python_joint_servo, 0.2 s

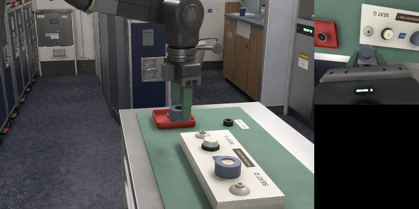R joints -38 30 72 0 77 -169, 505 268 109, 0 0 -100, 46 -89 0, 50. Torso joints 366. Camera 547 -599 416, -11 94 -32, 99 11 -1
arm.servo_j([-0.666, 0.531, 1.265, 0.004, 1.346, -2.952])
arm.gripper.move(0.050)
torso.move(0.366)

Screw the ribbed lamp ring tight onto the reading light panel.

arm.servo_j([-0.582, 0.580, 1.194, 0.004, 1.369, -2.957])
arm.gripper.move(0.040)
